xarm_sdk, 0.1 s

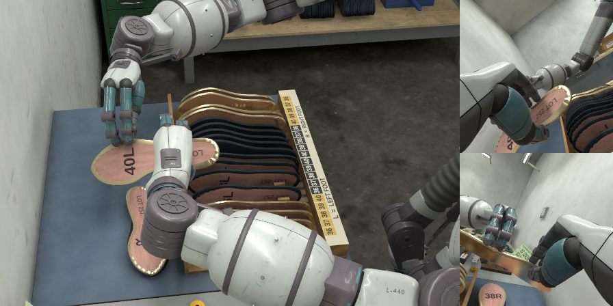R 785 64 180, 4 73 -68, 27 65 71, 7, tips 21 42 154, 30 68 155, 6 70 155. L 691 117 173, 0 -73 -68, 1 68 -73, 51, tips 22 -20 153, 30 -92 155, 6 -90 154. Base. Camera 712 1062 993, -10 -75 -66, -99 12 1
right.set_servo_cartesian([785.2, 63.8, 180.1, 133.5, -9.7, 167.5])
right.set_gripper_position(47)
right.move_thumb(21.4, 42.3, 153.6)
right.move_index(29.8, 68.1, 155.4)
right.move_middle(5.6, 70.4, 154.6)
left.set_servo_cartesian([691.4, 117.5, 172.8, -132.9, 0.6, 179.4])
left.set_gripper_position(361)
left.move_thumb(22.4, -19.7, 153.4)
left.move_index(30.3, -92.0, 155.0)
left.move_middle(6.0, -89.5, 154.1)
base.move(0.0, 0.0, 0.0)

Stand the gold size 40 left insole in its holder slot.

right.set_servo_cartesian([785.0, 63.7, 180.0, 133.5, -9.7, 167.5])
right.set_gripper_position(0)
right.move_thumb(21.4, 41.3, 153.5)
right.move_index(29.8, 68.1, 154.3)
right.move_middle(5.6, 65.4, 154.6)
left.set_servo_cartesian([691.4, 117.6, 173.1, -132.9, 0.5, 179.4])
left.set_gripper_position(258)
left.move_thumb(23.8, -39.4, 150.3)
left.move_index(29.5, -76.0, 151.5)
left.move_middle(6.0, -85.1, 153.0)
base.move(0.0, -0.1, 0.0)
